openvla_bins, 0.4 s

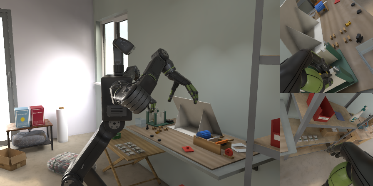R 195 33 1092, 0 99 14, 95 5 -29, 96, tips 15 -12 123, 21 106 124, 4 106 125, -13 107 122, -28 104 102. L 93 161 2095, 0 99 12, -68 -9 73, 4, tips 14 -36 124, 24 -54 126, 5 -55 125, -10 -42 56, -22 -42 51. Base. Camera 571, 0 -99 -14

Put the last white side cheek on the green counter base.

128 128 128 128 128 128 255 128 128 128 128 128 128 128 128 128 128 128 128 128 128 128 128 138 129 128 128 128 0 128 128 128 128 128 128 128 128 128 128 128 128 128 128 128 128 128 128
